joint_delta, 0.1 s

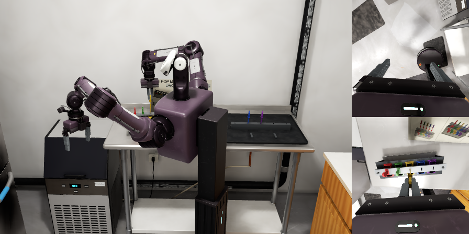R joints -32 135 22 89 -70 39 -8, 501 -361 241, 0 -1 -100, -82 -58 1, 6. L joints -16 138 31 113 -79 40 133, 423 359 284, 1 6 -100, -7 -100 -6, 110. Torso joints 809. Base. Camera -641 1362 1067, 44 -79 -42, -87 -49 0

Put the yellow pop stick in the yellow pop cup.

R497499499499503496501494 L498501502500502502500500 B500500500
